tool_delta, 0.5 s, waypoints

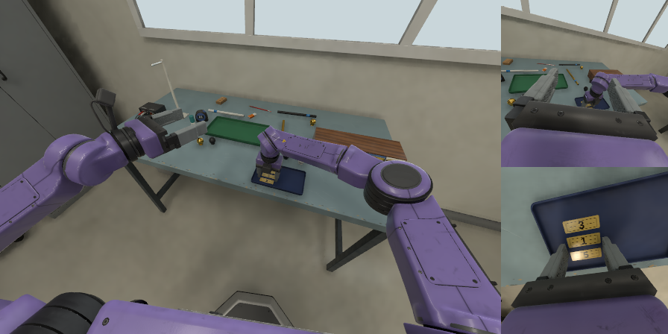R 76 553 462, 4 99 10, 95 0 -32, 64. L -151 224 362, 68 7 73, 73 -5 -68, 94. Base. Camera 572, 0 73 68, 100 0 0

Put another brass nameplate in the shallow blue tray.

R583678453500539500500 L500500500 B500500500
